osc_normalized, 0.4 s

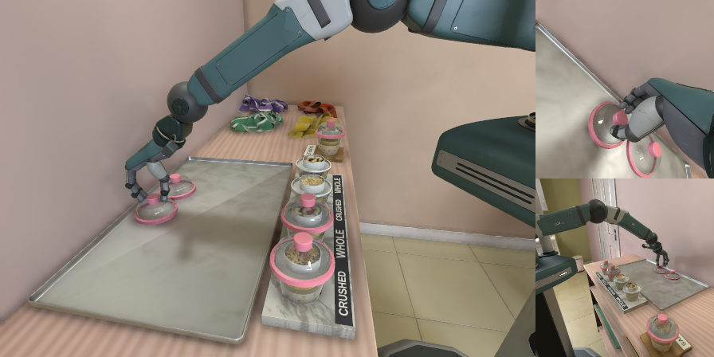R 388 688 50, 0 0 -100, 44 90 0, 37, tips 15 21 124, 21 73 126, 4 72 125. Base. Camera -215 596 375, 85 -25 -46, -30 -95 -2

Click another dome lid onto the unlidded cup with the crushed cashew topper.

[0.000, 0.000, 0.000, 0.000, 0.000, 0.000, 0.47, -0.001, 0.033, 0.000, 0.001, -0.041, 0.000, 0.000, -0.039, 0.000, 0.000, 0.000, 0.000]
